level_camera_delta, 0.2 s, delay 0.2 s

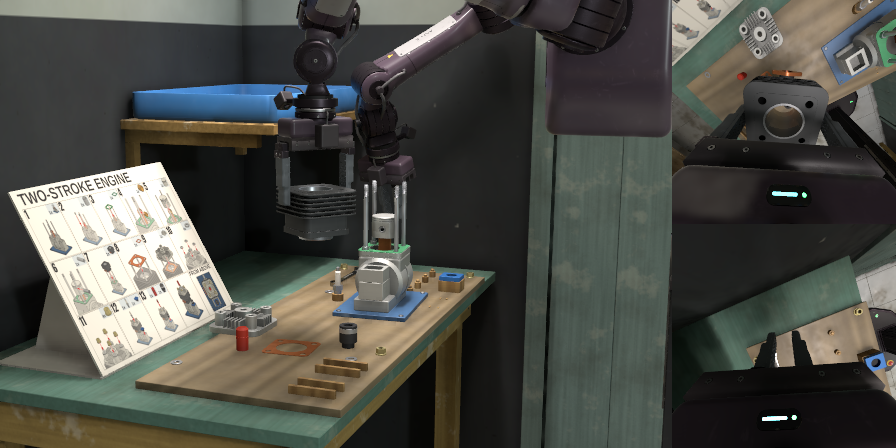R 122 341 2082, 19 95 23, 78 0 -62, 22. L -32 230 1563, 0 100 -1, 85 0 53, 100. Base. Camera 475, 0 17 98, 100 0 0

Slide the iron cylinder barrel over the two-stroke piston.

R500500500500500500500 L547439587500466501488 B500500500
